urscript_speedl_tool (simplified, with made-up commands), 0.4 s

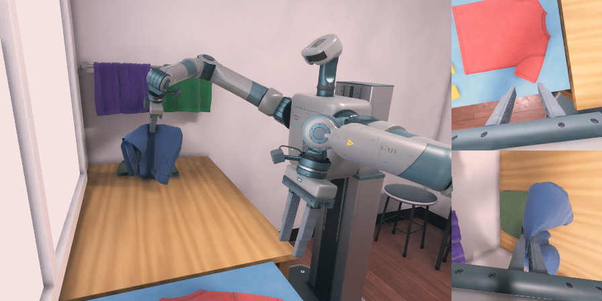R -313 284 1284, -24 83 50, 21 55 -81, 8. L 158 386 589, -17 98 -5, -31 0 95, 52. Base. Camera 1335, 1 28 96, 100 -3 0

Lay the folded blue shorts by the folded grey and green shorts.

right: speedl(in_tool([0.003, -0.030, 0.026, 0.17, 0.00, 0.00]), a=5)
right: rq_move(244)
left: speedl(in_tool([0.000, 0.000, 0.000, 0.00, 0.00, 0.00]), a=5)
left: rq_move(151)
set_base([0.000, 0.000, 0.000])
